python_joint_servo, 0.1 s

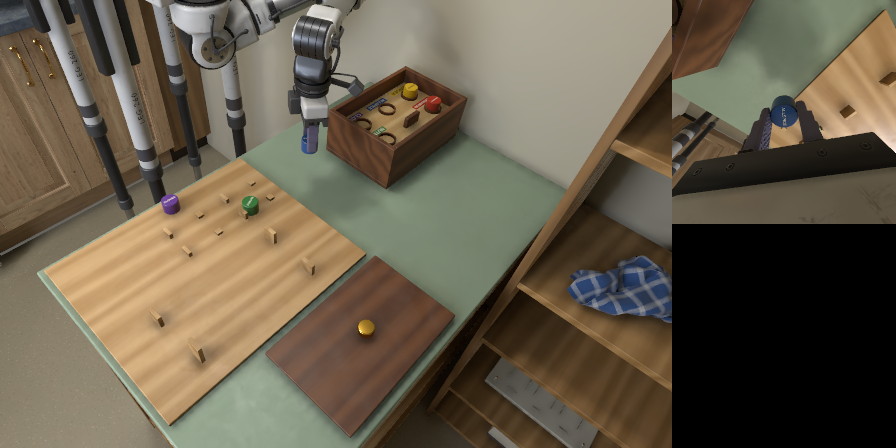R joints -67 106 73 133 66 91 -119, 567 -22 152, 0 -1 -100, 77 -64 0, 35. Torso joints 624. Base. Camera 1053 -613 770, -37 54 -76, 78 62 7
arm.servo_j([-1.169, 1.856, 1.272, 2.318, 1.157, 1.583, -2.076])
arm.gripper.move(0.035)
torso.move(0.624)
base.move(0.000, 0.000, 0.000)

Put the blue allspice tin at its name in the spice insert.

arm.servo_j([-1.351, 1.855, 1.247, 2.284, 1.141, 1.620, -2.107])
arm.gripper.move(0.032)
